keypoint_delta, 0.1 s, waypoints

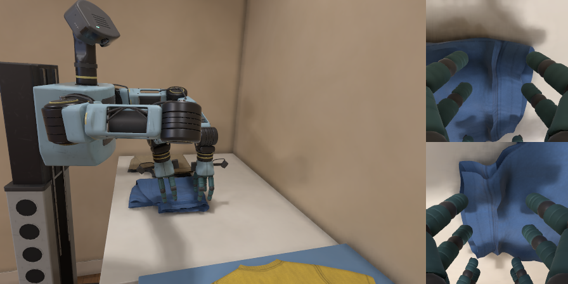R -132 433 857, 18 98 6, -27 0 96, 54, tips 18 -35 131, 19 35 131, -19 35 131, -19 -35 131. L -9 438 887, 0 100 0, 28 0 -96, 54, tips 19 35 131, 19 -35 131, -19 -35 131, -19 35 131. Base. Camera 492, 2 26 97, 100 -7 0

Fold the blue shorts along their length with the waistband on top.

R500507506501499495499499504t500500500i500500500m500500500r500500500 L498506507499500503502500494t500500500i500500500m500500500r500500500 B500500500
